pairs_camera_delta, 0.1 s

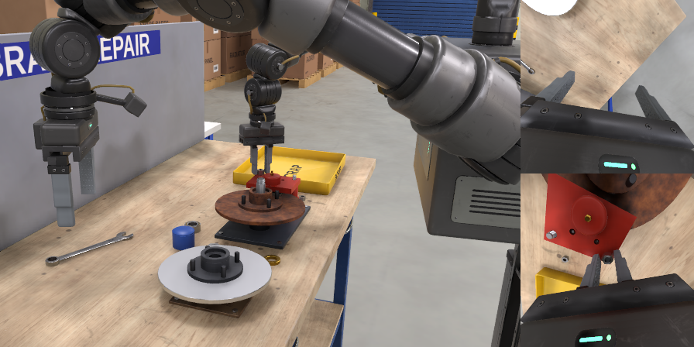R 2 -12 1432, -3 95 31, -95 7 -31, 25. L -254 37 747, -3 95 31, 7 31 -95, 110. Base. Camera 544, 3 -95 -31

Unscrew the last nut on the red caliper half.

R: position x=-1 y=+0 z=+0 rotation rx=-0.7 ry=+26.5 rz=+8.6 | L: position x=+0 y=+0 z=+0 | base forward=+0 left=+0 turn_left=+0.0
